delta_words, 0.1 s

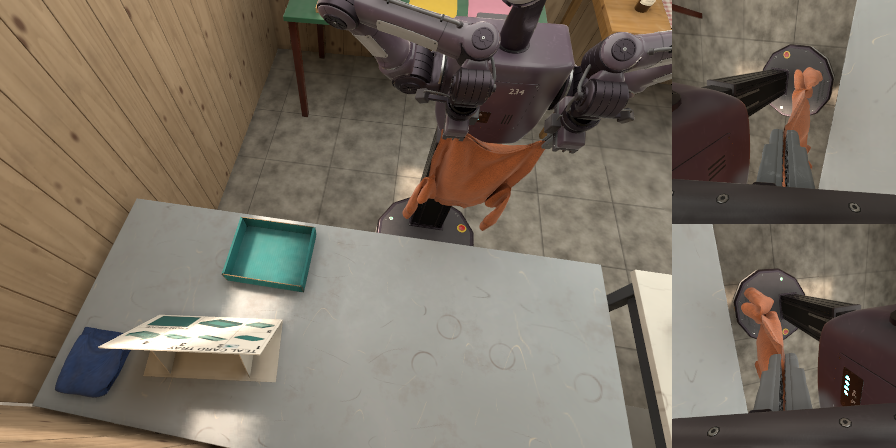R 262 716 645, 5 95 30, 16 -31 94, 3. L 501 716 604, 5 95 30, -16 30 -94, 2. Base. Camera 1231, -2 88 47, 100 3 0

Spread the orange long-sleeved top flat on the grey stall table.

R down 23 away 2 tipaway 1 close 3 L down 23 away 1 tipaway 1 close 2 B500500500
